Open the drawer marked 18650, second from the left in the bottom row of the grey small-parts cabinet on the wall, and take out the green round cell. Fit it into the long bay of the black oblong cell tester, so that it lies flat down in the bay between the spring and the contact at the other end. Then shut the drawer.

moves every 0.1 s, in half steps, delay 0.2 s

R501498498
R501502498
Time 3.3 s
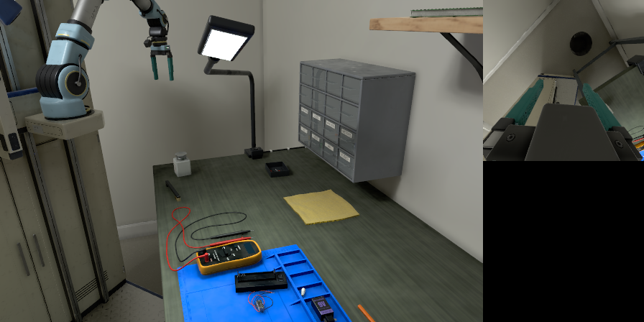C522 R416563655500600500586500449080e393460577

R501512498e500514500
R498526499e500528500
R498536499e500538500
R501546498e501542503
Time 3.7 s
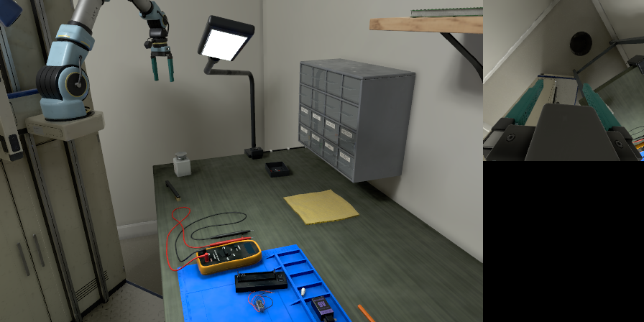C522 R416567655500600500586500449080e393463578

R501550498e501544503
R500544500e500542500
R498538499e500540500
R499538497e500540500
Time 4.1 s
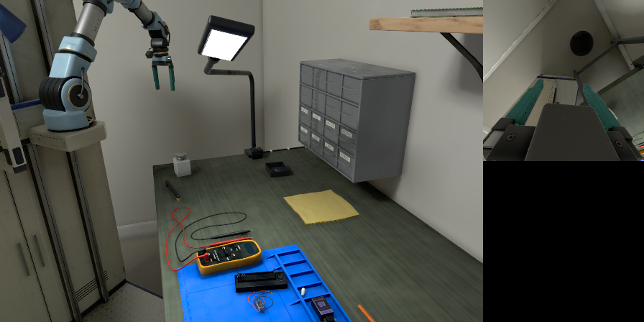C522 R417577655500600500586500449080e393472578

R501540498e500540500
R500536500e500540500
R500536500e501540498
R501538498e500540500
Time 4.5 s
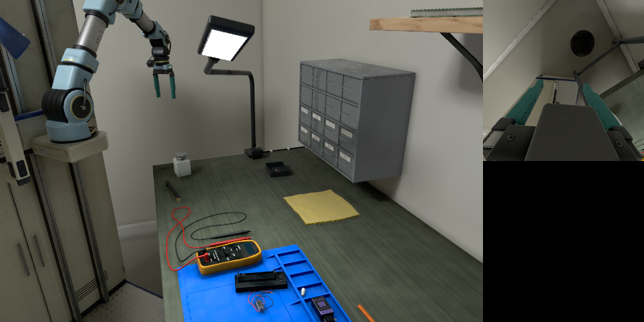C522 R417585655500600500586500449080e393481578

R501540498e500540500
R498538499e498540499
R498538499e498542499
R498536499e499542497
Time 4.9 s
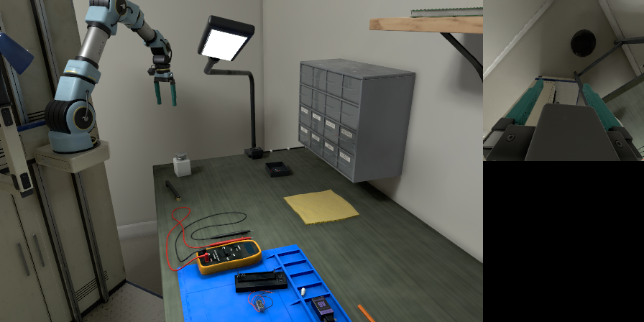C522 R417594655500600500586500449080e393490578

R501530498e498540496
R501518498e498528496
hold
hold
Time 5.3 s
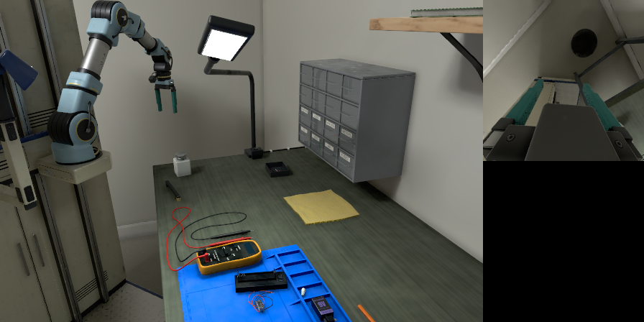C522 R417601655500600500586500449080e393498577

hold
hold
hold
hold
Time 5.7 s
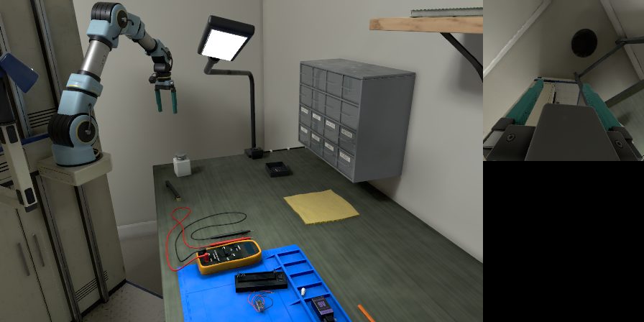C522 R417601655500600500586500449080e393498577

R505502496
R512504489499502497500
R524506482496504495500e511500495
R533506476496506492500e517500492
R546510468494508491500e520500489
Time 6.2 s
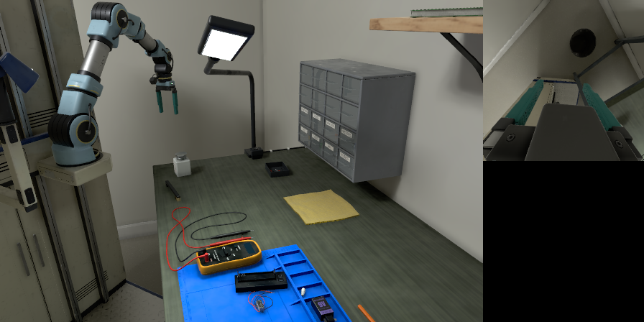C522 R419601653502600499585498448080e394498577

R555510458493508488500e522500486
R564512449492510487500e527500482
R572512445493510486500e529500479
R579512438492510483500e531498475
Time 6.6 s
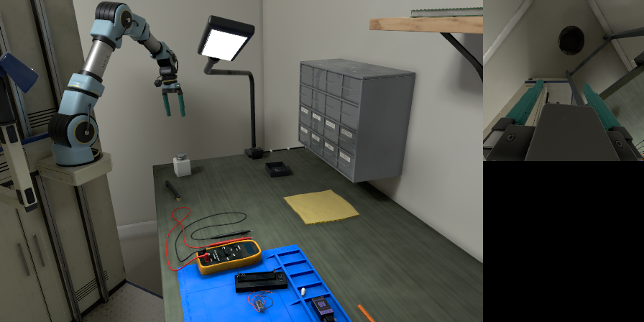C522 R431604644510599494581488443080e399498574

R583512431492512480500e534498472
R587510426492512480500e536498469
R590508421493512478500e536500464
R592506418494512477500e535500459
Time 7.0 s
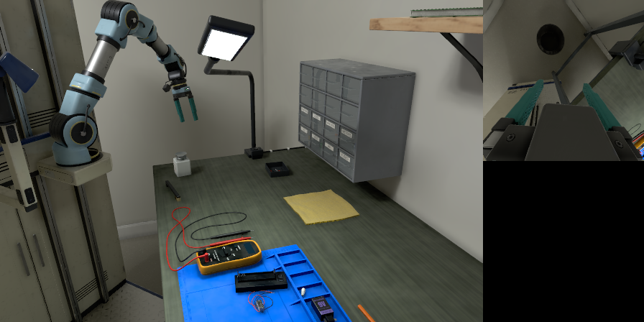C522 R449607630522597487573474437080e406498568

R590502414495510475500e535498456
R587500414495510475500e535498452
R587496414498508474500e533498448
R583494417501506474500e530498445
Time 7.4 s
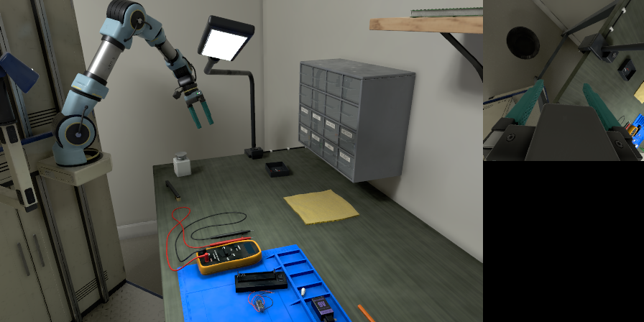C522 R471608610540590480561458432080e414497558

R580490419502506472500e526498440
R575488423504504473500e523500441
R568486425505502475500e520498439
R562482431506500473500e517496436
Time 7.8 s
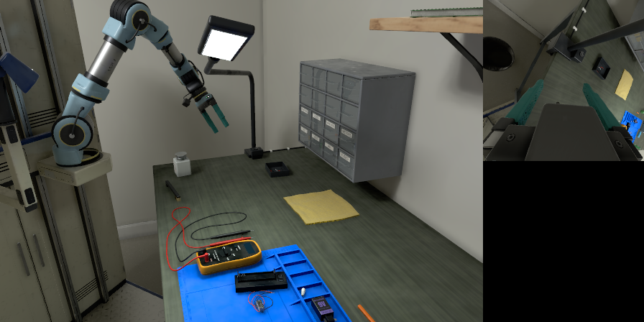C522 R486606595554582480550450430080e420497546

R556482436508500474500e513498439
R548478441510498475500e507498437
R542476446511496476500e502496436
R534476453512494479500e500496440
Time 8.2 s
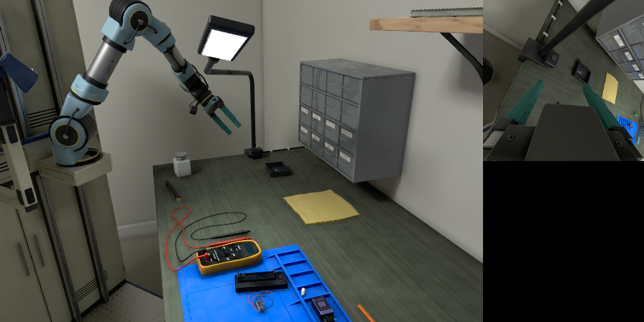C522 R498602581568572485541446427080e423496532

R527476460514494480500e496498442
R520476463512494482500e494498445
R515476467512494482500e492498448
R511476473513492485500e489498452
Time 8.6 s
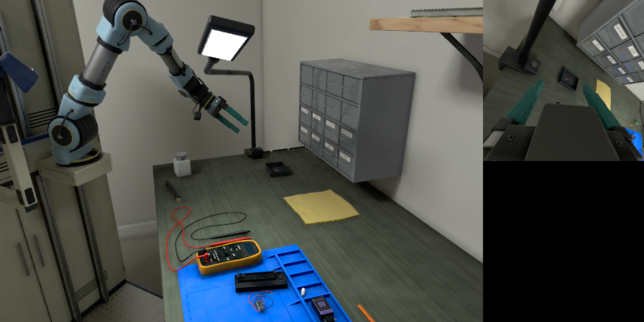C522 R505597571579561495536447423080e422496519

R506478477512492486500e488498453
R502478482511492488500e487498459
R498480484510492490500e488498465
R497482486510494490500e488498468
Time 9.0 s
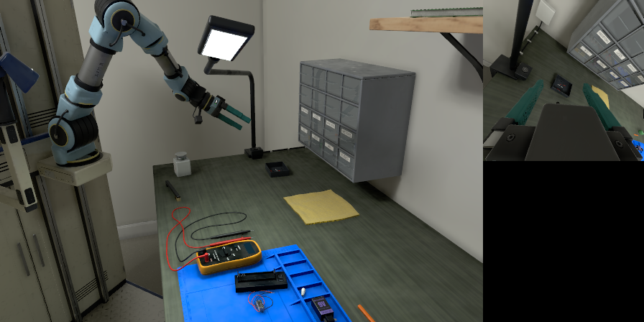C522 R506592566585553505535450421080e420495510

R498484489508494491500
R496488492506494495500
R496490495505496496500
R498492496505498496500
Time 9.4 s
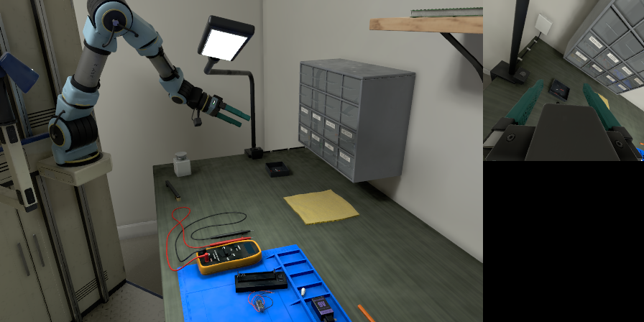C522 R505589564587548511536453419080e417495504

R498494496
R497496498501498498500
hold
R500500500500500500500
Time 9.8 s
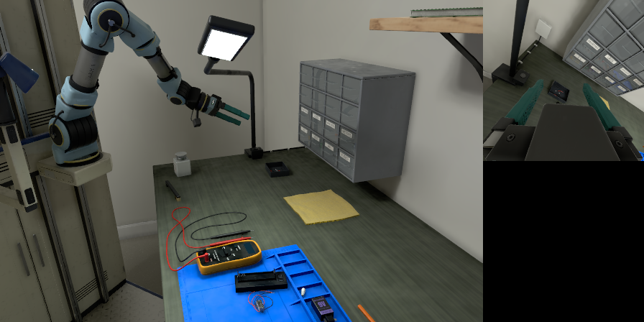C522 R505588564588546513536454419080e416495502

hold
hold
hold
R502500501
R505502503502498501500e510508490
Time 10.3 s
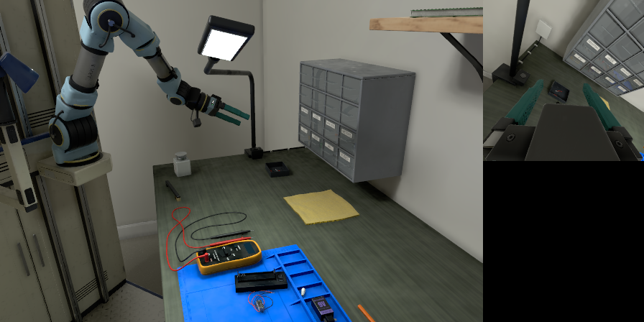C522 R505589564588546513536454419080e416495502

R507504507e517516482
R510506510503498502500e523522477
R514508512505496503500e529528471
R518506512506496502500e534534465
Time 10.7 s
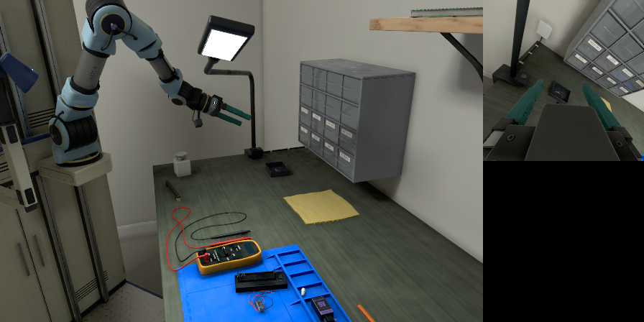C522 R507590566587547515538456419080e420498499

R521506515506496502500e536542462
R525508512508496503500e538550455
R528506512509496501500e539556449
R529504510512496501500e540564448
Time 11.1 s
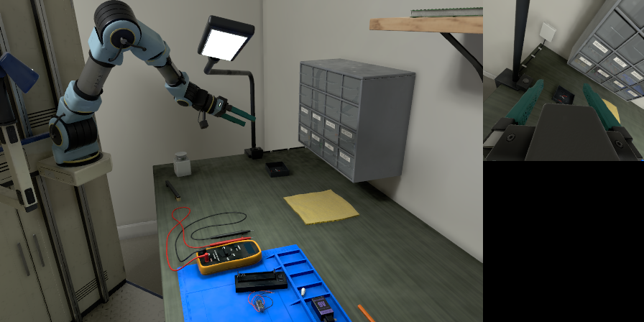C522 R511592568585548519541460418080e427506491

R534504506512496501500e538572444
R538502501512498501500e537580443
R539500495513500502500e533586440
R542496488514502500500e529590443
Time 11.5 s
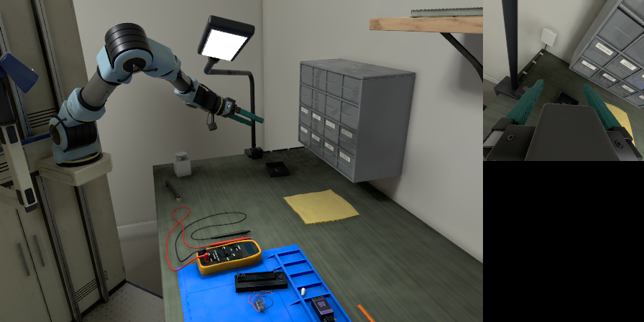C522 R519593570584547525543467416080e436521480

R545496480514504500500e524596444
R547498474514504500500e518600445
R547500467516506498500e513600449
R545500458516506498500e507600454
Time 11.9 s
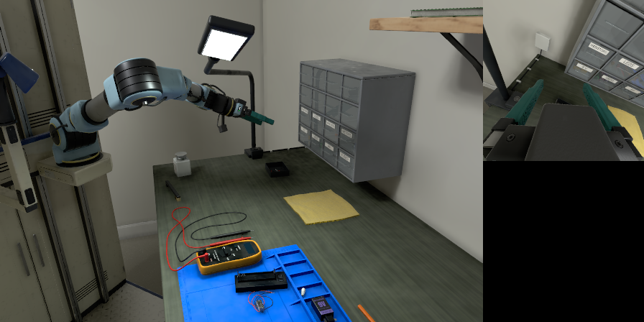C522 R529593566584546528542477412080e441541468

R544504453514508500500e502600458
R543506447514510500500e499600466
R540508445512510501500e496596471
R535512442512510501500e491586474
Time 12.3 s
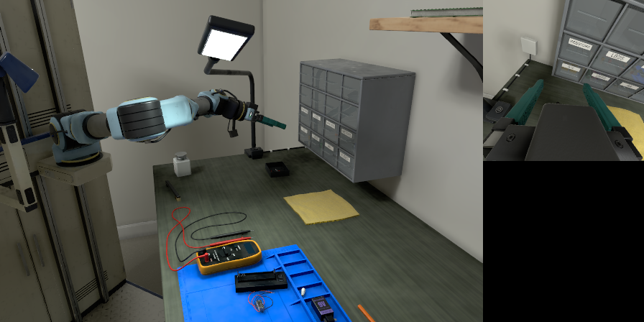C522 R540594554586543527535488407080e442562459

R531514444512510501500e487578477
R527516446509508501500e488574482
R524514451508508503500e489566488
R518514456506508502500e488556489
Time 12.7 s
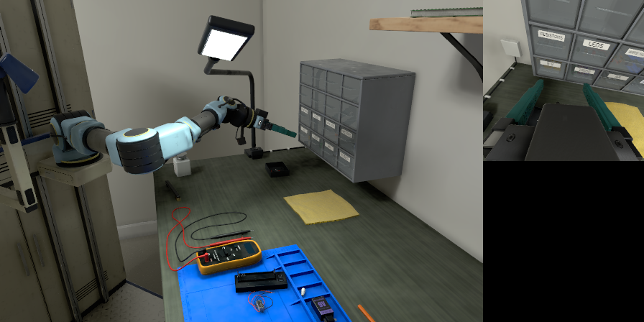C522 R546598542587542525530495405080e439579454

R513514463504506501500e488548492
R509510472504504501500e490534493
R506508480504504501500e496524499
R503504488
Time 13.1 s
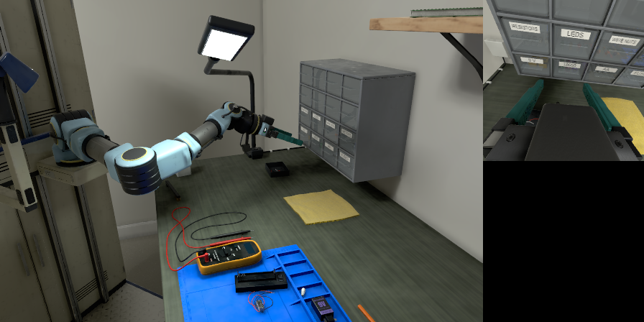C522 R549601535588542523526499403080e437589453

hold
hold
hold
hold
hold
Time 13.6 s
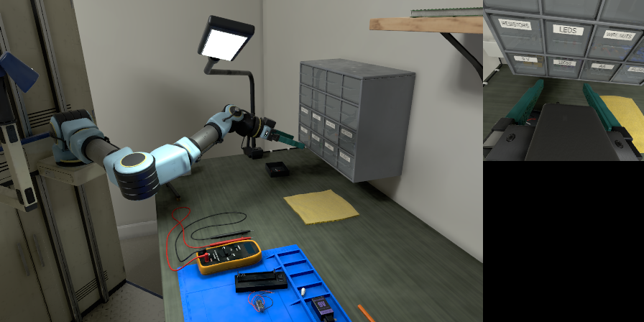C522 R549601534588542523525500403080e437591452

R497496501
hold
R499496502
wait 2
R525502505500500500490
